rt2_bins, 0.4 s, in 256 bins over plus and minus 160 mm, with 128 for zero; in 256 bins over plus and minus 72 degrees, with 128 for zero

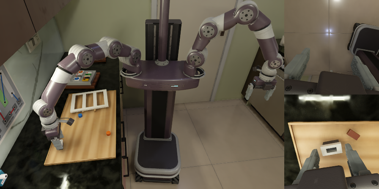R 468 -506 50, -1 0 -100, -94 -34 1, 59. L 181 525 138, 0 0 -100, 0 -100 0, 94. Base. Camera 1007 -50 770, -79 -6 -61, -6 100 -2

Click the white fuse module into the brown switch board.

0 128 128 126 128 128 128 95 128 128 128 128 128 128 0 128 128 128
